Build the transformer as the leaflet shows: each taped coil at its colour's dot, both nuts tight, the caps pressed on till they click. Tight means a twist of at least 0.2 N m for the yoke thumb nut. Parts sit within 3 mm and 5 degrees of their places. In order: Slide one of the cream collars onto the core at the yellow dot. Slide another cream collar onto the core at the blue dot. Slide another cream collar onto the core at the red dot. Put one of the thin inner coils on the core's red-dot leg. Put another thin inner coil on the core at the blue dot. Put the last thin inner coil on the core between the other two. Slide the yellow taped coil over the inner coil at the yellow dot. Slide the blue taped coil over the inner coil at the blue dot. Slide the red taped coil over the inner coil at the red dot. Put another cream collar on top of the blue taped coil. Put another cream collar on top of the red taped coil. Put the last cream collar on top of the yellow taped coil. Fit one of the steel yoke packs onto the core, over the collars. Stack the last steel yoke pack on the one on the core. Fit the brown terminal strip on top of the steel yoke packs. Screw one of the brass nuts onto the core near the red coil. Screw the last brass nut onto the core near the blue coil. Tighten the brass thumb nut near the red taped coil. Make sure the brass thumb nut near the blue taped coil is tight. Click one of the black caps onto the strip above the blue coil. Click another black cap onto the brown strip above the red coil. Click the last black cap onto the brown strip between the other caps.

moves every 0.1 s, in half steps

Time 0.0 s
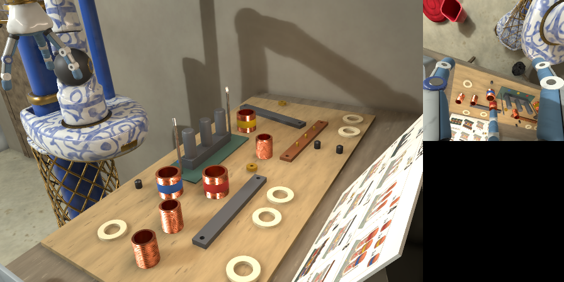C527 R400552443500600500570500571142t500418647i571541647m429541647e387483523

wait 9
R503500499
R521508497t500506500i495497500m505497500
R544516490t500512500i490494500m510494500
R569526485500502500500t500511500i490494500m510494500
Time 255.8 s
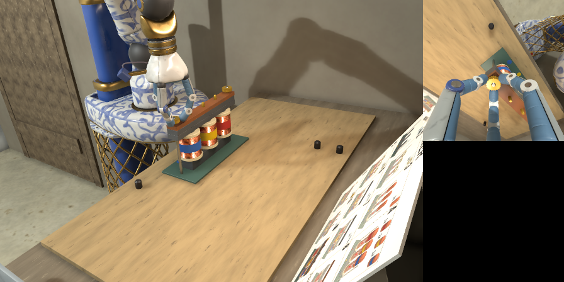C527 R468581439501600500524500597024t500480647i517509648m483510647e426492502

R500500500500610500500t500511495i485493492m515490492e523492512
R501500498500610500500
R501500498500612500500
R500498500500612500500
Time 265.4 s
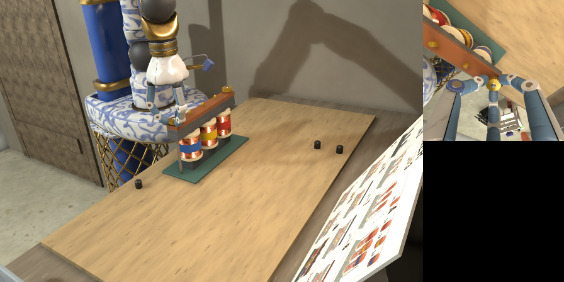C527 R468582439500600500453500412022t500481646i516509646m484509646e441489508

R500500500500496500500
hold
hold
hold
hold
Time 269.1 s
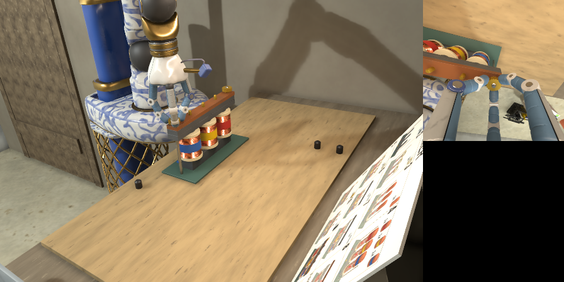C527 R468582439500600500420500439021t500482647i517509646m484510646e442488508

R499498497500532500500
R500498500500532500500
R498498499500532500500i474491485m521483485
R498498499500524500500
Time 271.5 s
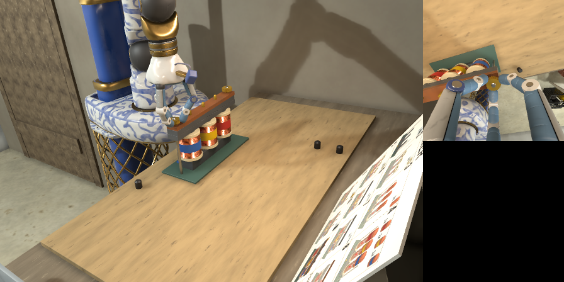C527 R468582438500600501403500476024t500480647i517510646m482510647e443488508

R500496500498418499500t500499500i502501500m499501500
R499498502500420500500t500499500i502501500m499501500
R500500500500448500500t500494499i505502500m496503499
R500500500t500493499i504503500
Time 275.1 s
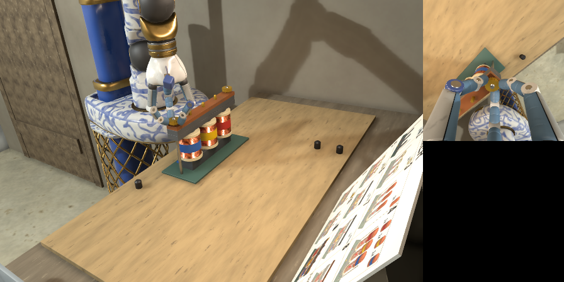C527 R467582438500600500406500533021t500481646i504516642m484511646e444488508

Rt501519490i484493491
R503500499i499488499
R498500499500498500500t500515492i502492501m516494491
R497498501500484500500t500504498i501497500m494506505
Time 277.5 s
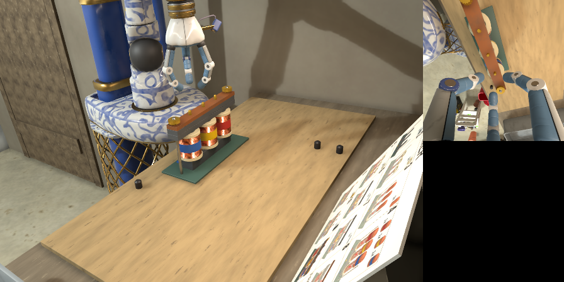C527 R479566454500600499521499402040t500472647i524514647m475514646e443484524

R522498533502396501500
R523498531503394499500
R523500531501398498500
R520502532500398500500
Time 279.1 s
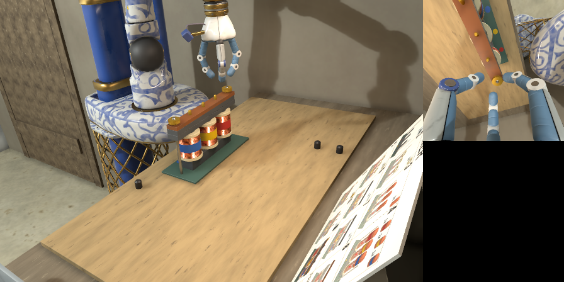C527 R497572481500600500485500599040t500472647i524514647m475514646e443483536

R517522525500402500500
R513532520500426500500
R509540515500456500500
R505538508500480500500
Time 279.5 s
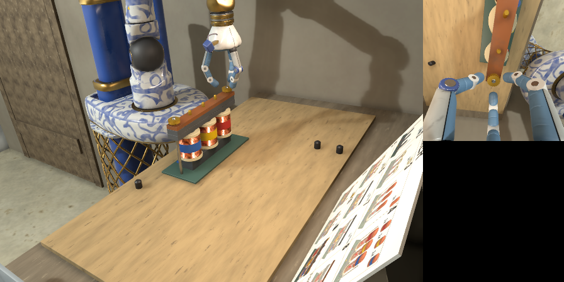C527 R500579485499600500441500581040t500472647i524514647m475514646e444483534

R501528503
R500516500
R500508500
hold
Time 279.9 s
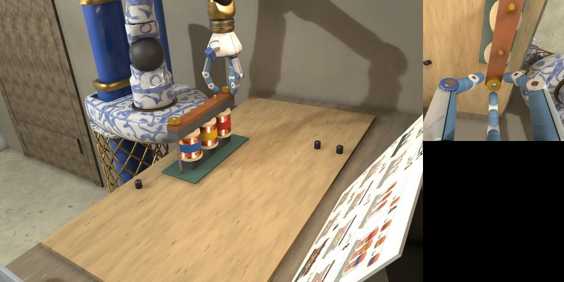C527 R500582485500600500441500581040t500472647i524514647m475514646e445483532

hold
hold
Rt500505500i496497500m504498500
R500500500500502500500
R500500500500504500500t500505500i496497500m504498500
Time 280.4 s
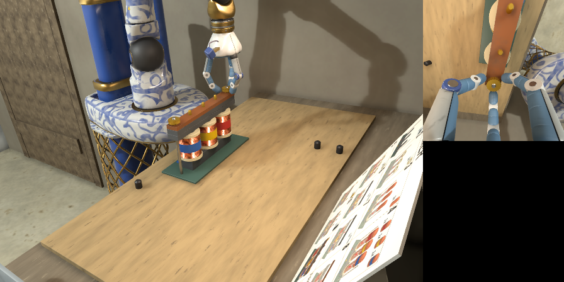C527 R500582485500600500442500581032t500477647i521512647m478512646e445483533

R500500500500506500500t500505500i496497500m504498500
R500500500500508500500t500505500i496498500m504498500
R498500499500516500500t500505500i495498500m504498500
R498500499500548500500t500503500i495498500m502499500
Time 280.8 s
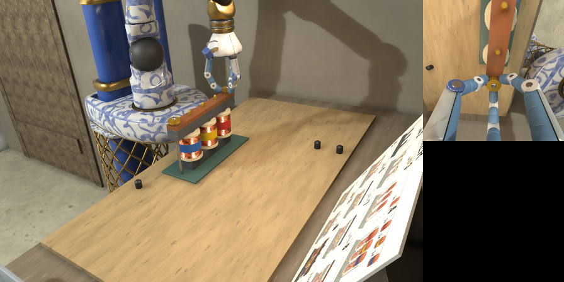C527 R500582485500600500451500587024t500481647i517510647m481511647e445483532

R500500500500582500500t500503498i497498498m504498498
R500500500500596500500t500508496i491496495m510493495
R500500500500598500500t500512494i484494492m516488491
R502498501500600500500t500512494i482495491m516488490
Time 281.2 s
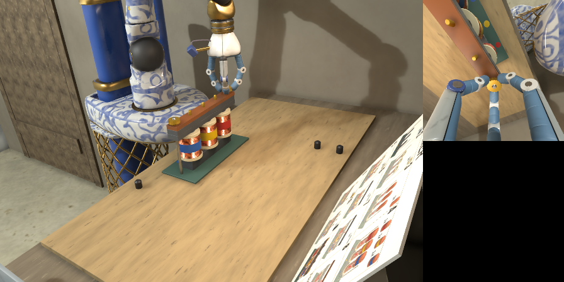C527 R500582485500600500518500598021t500483646i518506646m483512646e445483532

R502498501500600500500t500511495i482496491m516488491
R503498499500602500500i481497491m515488491
R503498499500600500500m514487491
R503498499500594500500i481498492
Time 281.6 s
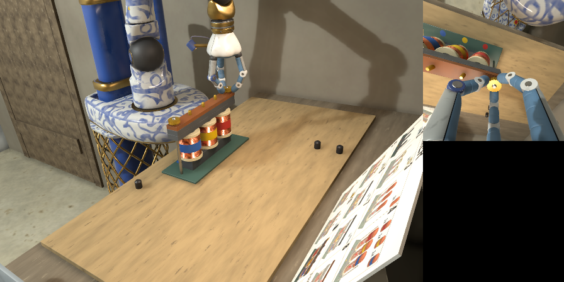C527 R500582485499600500579501561021t500483646i518506646m483511646e445483532

R501498498501584498500
R502498497499576497500i480499492
R502498497498568499500
R502498497500558500500
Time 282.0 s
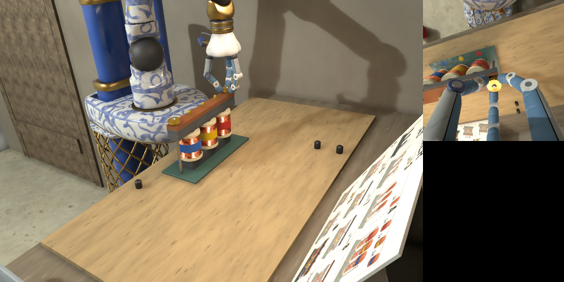C527 R500582485500600500599500512021t500483646i518507646m483510646e445483533

R502498497500550500500i480499491
R503498495500536500500
R503498495500524500500
R503498495498518499500
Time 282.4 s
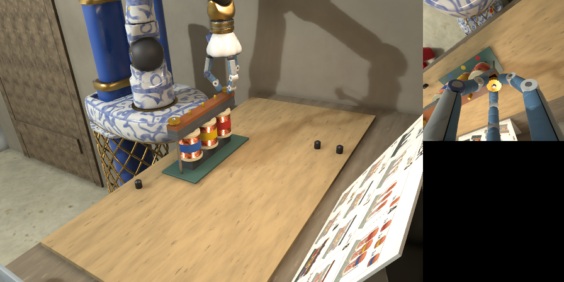C527 R500582485500600501599501487021t500483646i517507646m483510646e445483532

R502498497498516499500i479499491m514488492
R502498497500516500500
R502498494500516500500
R500498496498516499500i483494491m513488492
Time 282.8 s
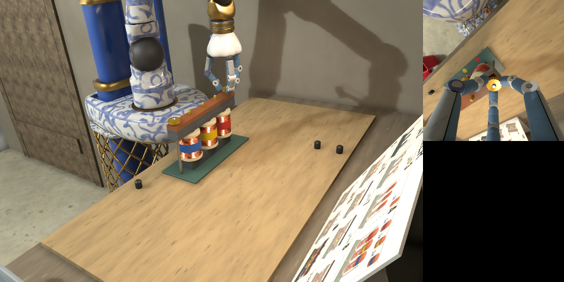C527 R500582485500600500597500475021t500482646i515512646m484509646e445483532

R500498496498516499500
R500498496500516500500t500513494i484492491m513489492
R500498496500516500500
R500498496500516500500
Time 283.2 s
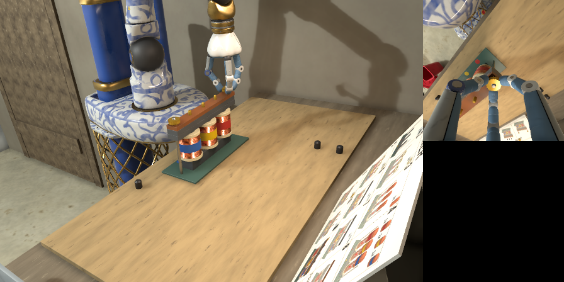C527 R500582485500600501593501464021t500482646i515512646m483509646e445483532

R500498496498516499500
R500498496498516499500i484491491
R499498497500516500500
R500498496500516500500
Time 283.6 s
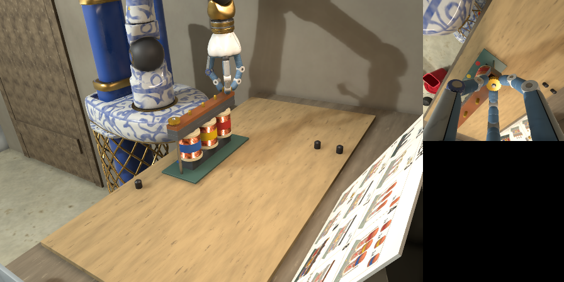C527 R500582485500600501588501453021t500482646i516510646m484509646e445483532

R499498497500516500500
R500500500500500500500
Ri483492491m512490493
hold
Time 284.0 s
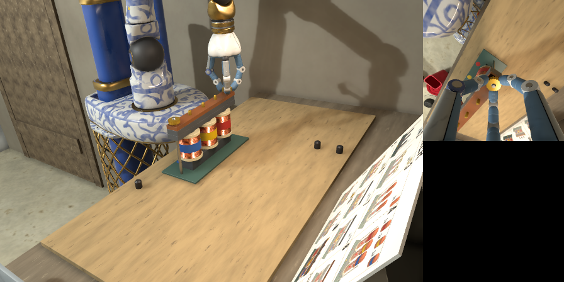C527 R500582485500600501588501452021t500482646i516511646m484509646e445483532

hold
Ri484490491
Rt500512494i486491492m511491493
R498498499500490500500t500505498i493496497m505496498
R498496499500474500500t500499500i500501500m499500500
R500496500500464500500i501501500m499501500
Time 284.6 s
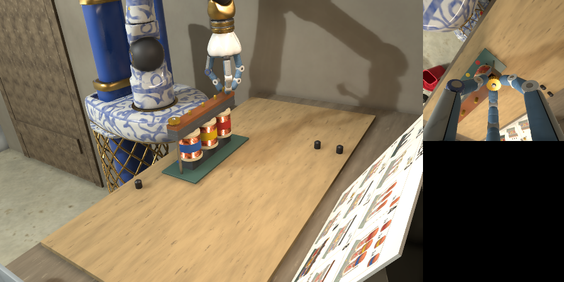C527 R500582485500600501593501463024t500480647i517512647m482509646e445483532

R500498500500458500500t500498500i501500500m499501500
R500500500500440500500t500498500i502500500m499501500
R501500498500422500500t500497500i503501500m497502500
R500500500501438498500t500495500i506502500m495503500
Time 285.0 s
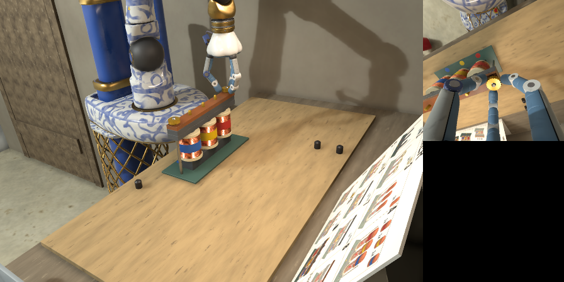C527 R500582485500600501600500508030t500477647i519513647m480511646e445483532

R500500500500470500500i504501500m497502500
R498500499500494500500
hold
Rt500502500i499499500m501500500
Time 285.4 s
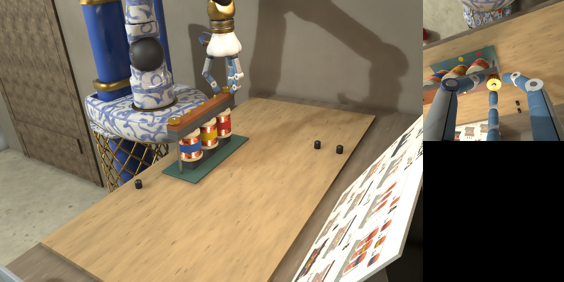C527 R500582485500600501599500515036t500474647i522514647m478513646e445483532

Rt500506500i495497500m504498500
hold
R500500500500502500500t500506500i495497500m504498500
Rt500506500i495497500m504498500
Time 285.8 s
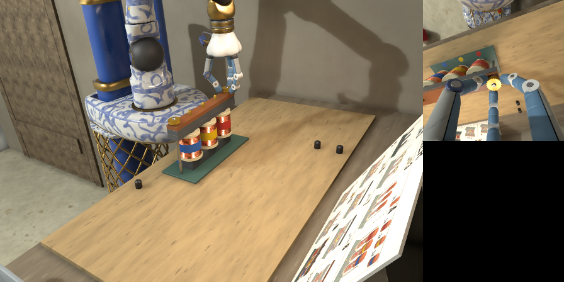C527 R500582485500600501599500514025t500480647i518511647m482510646e445483532

R500500500500502500500t500501499i499499499m504498500
R500500500500504500500t500500499m502499500
R500500500500520500500t500508496i490494495m507496496
R500500500500542500500t500516494i482489491m515491492
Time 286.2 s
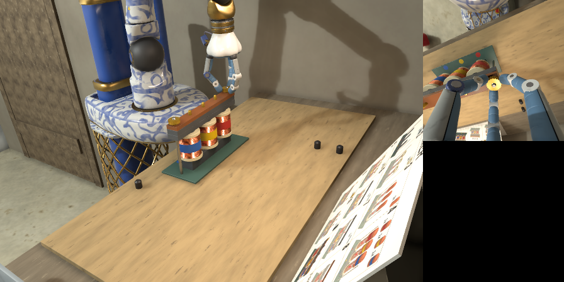C527 R500582485500600501600500503022t500482646i517510646m484510646e445483532

R500500500500560500500t500517493i480489489m517490490
R500500500500566500500m516489490
R500500500499560502500
R502500501499548502500i478492489m514486490
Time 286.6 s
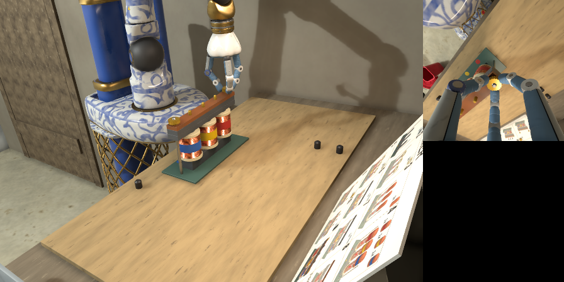C527 R500582485499600500592501460021t500483647i518508646m486511646e445483532

R502498501500540500500t500517492i476491488m515485490
R501498498501536498500t500519490i474490486m518484487
R501500498500534500500t500521489i473489484m521483485
R501500498500532500500i472489484
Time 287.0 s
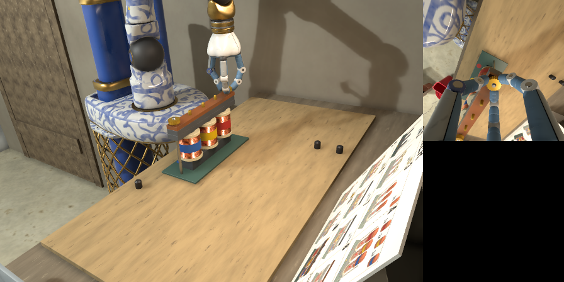C527 R500582485500600501580501440021t500482647i517508646m485510646e445483532

R500498500500532500500
R500498500498532499500m521483485
R501500498498526499500
R501500498500518500500
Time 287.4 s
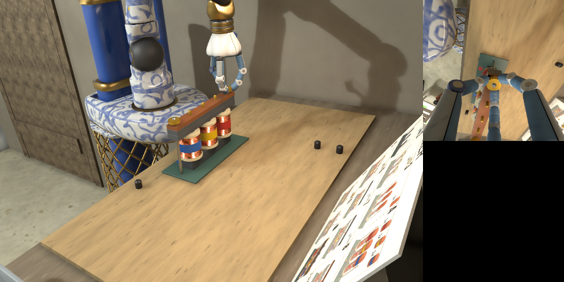C527 R500582485500600501564500423021t500482647i518507646m486511646e445483532

R501498498500512500500i471491484m520481485
R501498498500512500500
R500500500500498500500i470492483m518480485
hold
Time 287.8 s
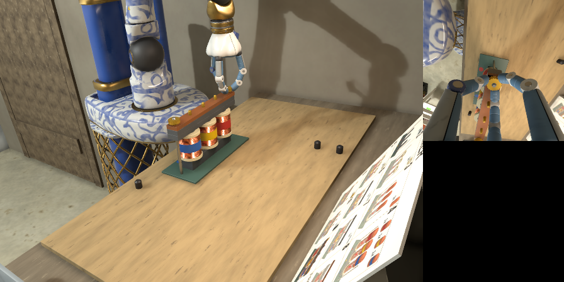C527 R500582485500600501563501422021t500482647i518507647m486511646e445483532

hold
hold
Rt501521489i470493483m518479485
R500500500500496500500t500514493i481493490m514488491
R501498498500484500500t500503498i495499498m503496498
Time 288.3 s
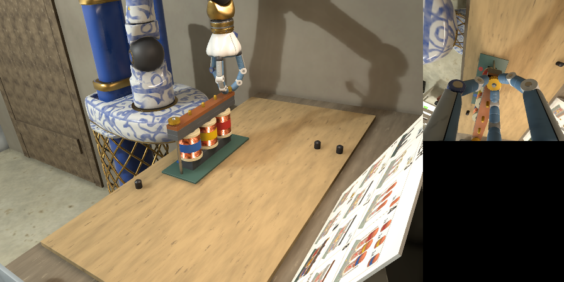C527 R500582485500600501566501424021t500482647i518508647m486511646e445483532

R500496500500470500500t500499500i501500500m499500500
R500496500500464500500t500499500i501500500m499501500
R500494500500464500500t500499500i501500500m499501500
R500494500500466500500t500498500i502501500m499501500
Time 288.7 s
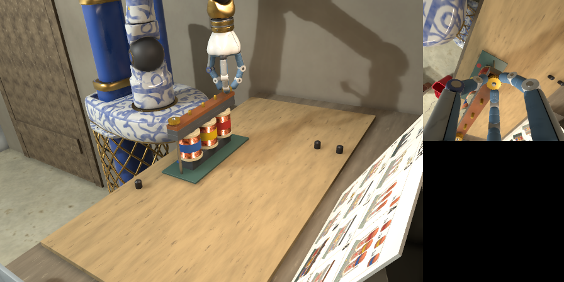C527 R500581485500600501583501444026t500480647i520509647m483512646e445483532

R500490500500472500500t500493500i505504500m494503500
R500474500500484500500t500492499i505505499m493503500
R498460496i503504499m494502500
R489454484t500498500
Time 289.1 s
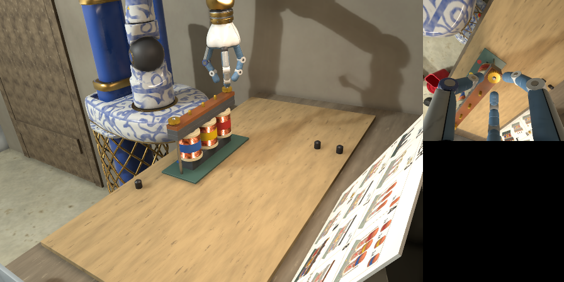C527 R499575485500600501588500452040t500472646i524513646m477515646e444483534

R478456467500498500500i500501500m499499500
R464464446
R453472429499498502500
R446482418499498502500
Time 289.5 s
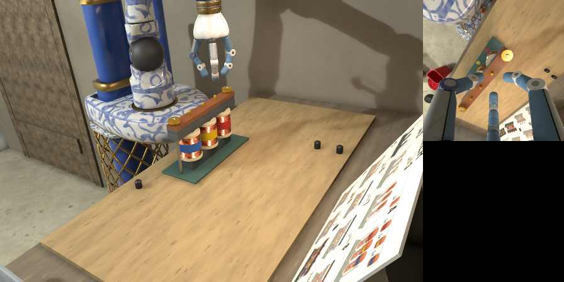C527 R493568475500600501589500454040t500472647i524514646m476514646e443483534

R442492413499498502500
R441500414499498502500
R443504416497496501500
R443512416
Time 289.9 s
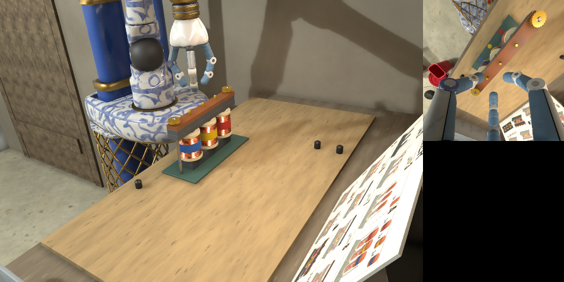C527 R479568454500600501590500456040t500472647i524514646m476514646e444484525

R445520419
R449530424500498500500
R461536439
R474544462497498501500
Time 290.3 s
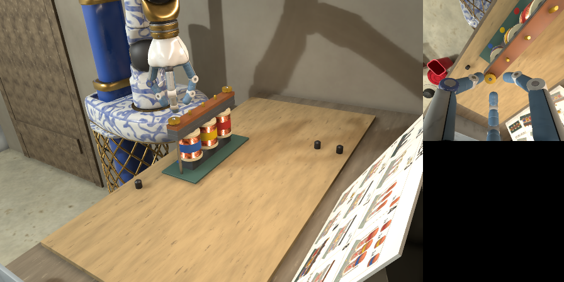C527 R469575440500600501590500457040t500472647i524514646m476514646e445487513

R488544482
R498536496
R500526500
R502514501
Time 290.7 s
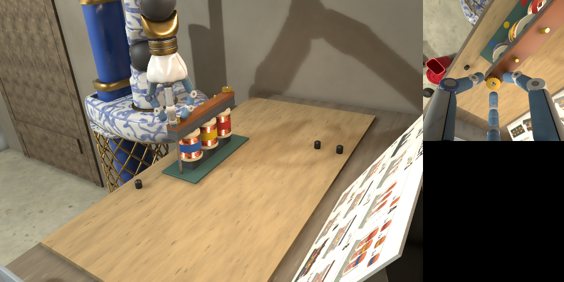C527 R468582438500600500591500458040t500472647i524514646m476514646e446488510

R500506500
hold
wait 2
Rt500504500i497498500m503498500
Rt500506500i496498500
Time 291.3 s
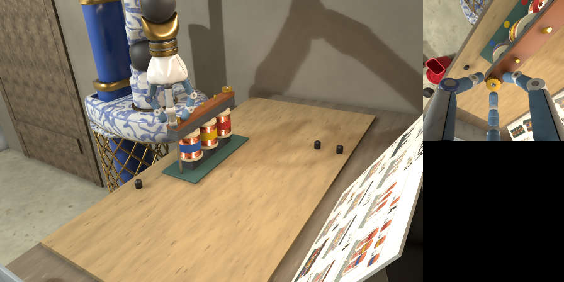C527 R468582438500600500591500457040t500472647i524514646m476514646e446488510

R500500500500502500500i496498500m503498500
Rt500506500i496498500m504498500
R502500501500502500500t500505500i496498500
R502500501500506500500t500505500i496498500m504498500
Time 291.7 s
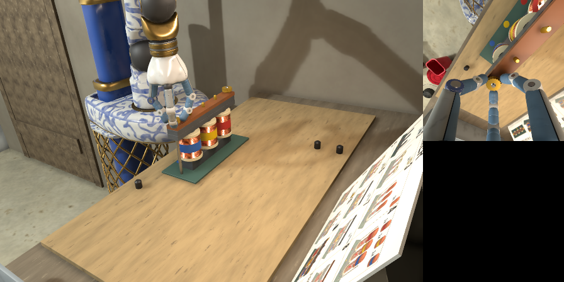C527 R468582438500600500590500456027t500480647i519511646m481511646e446488510

R500498500500528500500t500500499i496498500m504498500
R500500500500550500500t500500499i496498500m504498500
R500500500500562500500t500507498i495497498m504497498
R500500500500564500500t500516494i486492492m513491492
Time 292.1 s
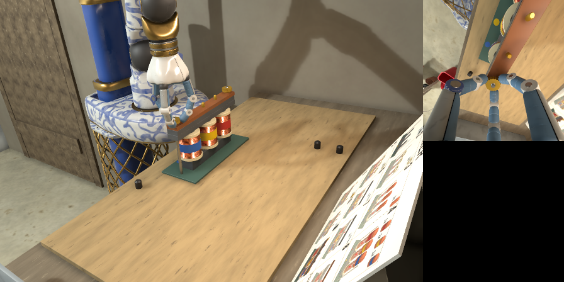C527 R468582439500600500572500431024t500480647i518509647m484512647e446488510

R500500500500556500500t500522489i477488485m521484485
R500500500500546500500t500522488i475488484m522482484
R500498500500538500500i475490484m520481485
R501498498500534500500i474491485
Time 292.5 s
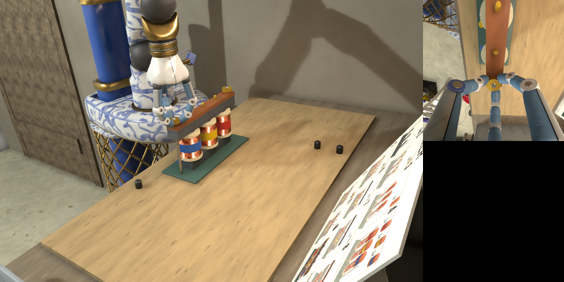C527 R468582439500600500544500410021t500482646i518506646m487513645e447488510

R501498498500534500500t500521489i473493485m518479486
R503498499498532499500
R503498499498524499500i472496485m515477486
R498498499500516500500i474498486m516476485
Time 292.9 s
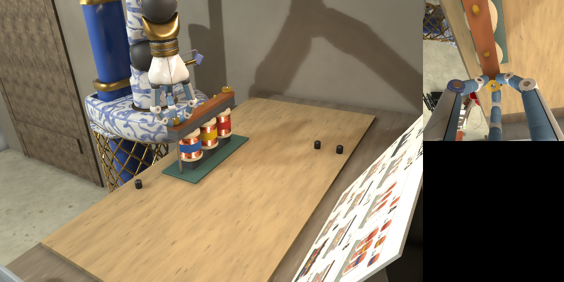C527 R468582439500600500523500403020t500482646i516503645m487514646e448488510

R497498498500512500500m517474484
R497498498500512500500i474500487m516474484
R497498498500512500500m516473484
R497498498500512500500i474501487m515472484
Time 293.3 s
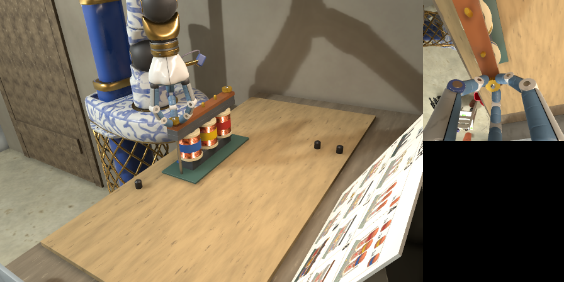C527 R468582439500600500515500401020t500482647i516503645m487514646e448488510

R497498498500512500500
R498500499500496500500t501521489i473503487m514470483
R498500499500492500500
Rt501521489i474504488m514469483
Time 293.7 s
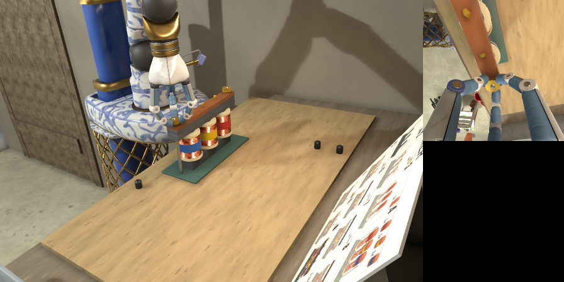C527 R469582439500600500515500401020t500482647i515504645m486514646e448488510

hold
hold
R497498501500486500500t501513494i484499493m511481491
R497496501500470500500t500503499i500496499m502497499
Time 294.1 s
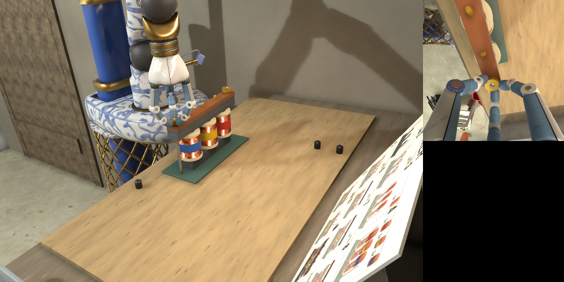C527 R469582438500600500522500402021t500480647i507515644m485512646e448488510

R498496503500464500500t500501499i507492501m500502500
R498494503500462500500t500500499i508492501m499503500
R497494501500464500500t500500499i505496500
R498492499500468500500t500499499i503498499m499502499
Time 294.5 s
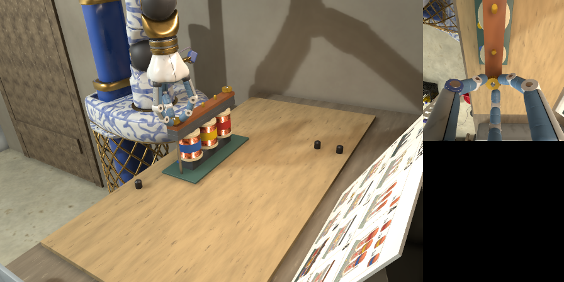C527 R468581439500600500547500412025t500479647i517508645m484515646e447488510

R500478500500480500500t500493500i507502500m493502500
R498460499i507504501m493500501
R486454496502500501500i506505501m494499501
R472462489502504501500
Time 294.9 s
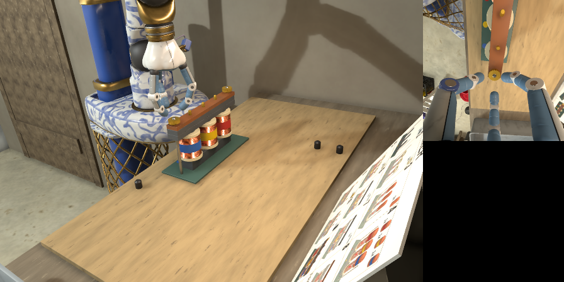C527 R466573438500600500551501414038t500472647i524512646m477515647e446487512

R451486480500510500500
R435514475500514500500m499499500
R427540472500516500500
R429562471500518500500
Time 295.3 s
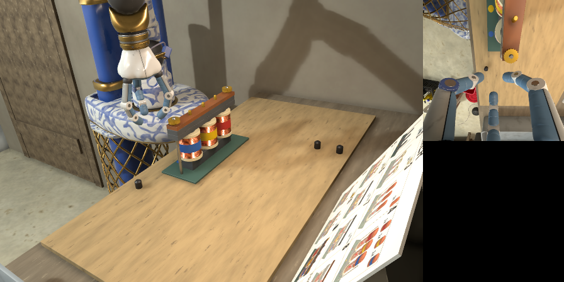C527 R455576433500600501544500410040t500472647i525513646m476514647e444488509

R439578477499518502500
R450588482499518502500
R464592486497518501500
R475596491497516501500
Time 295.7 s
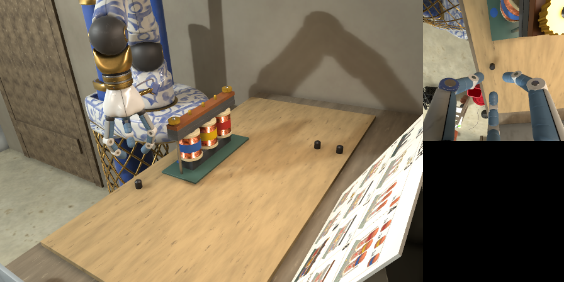C527 R443597429500600500530500404040t500472647i525513646m476514647e443492499

R488580497499510502500
R496560500
R499536502498502499500
R502514501
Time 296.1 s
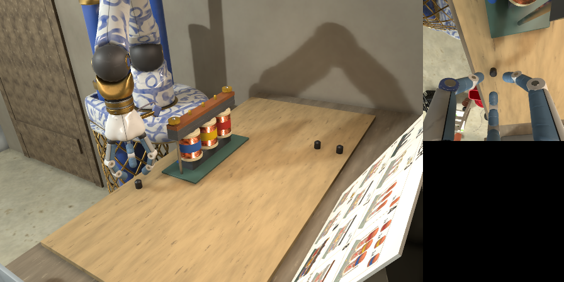C527 R442608428500600500526500404040t500472647i525513646m476514647e444496493

hold
hold
hold
hold
R501512503t500504500i496499501m503498500
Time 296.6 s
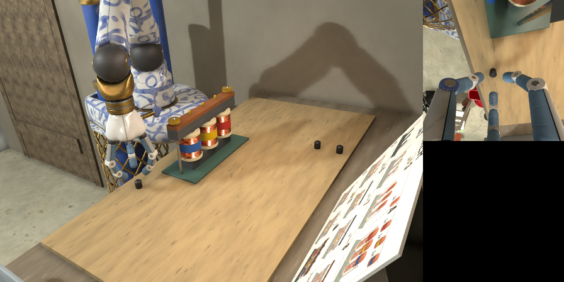C527 R442608429500600500526500404040t500472647i525513646m476514647e444496493

R501526506t500506498i494497498m507496497
R500536504t500502500i499500500m502499500
R501536503t500503499i496498499m504498499
R502530501t500509497i489494496m510494496
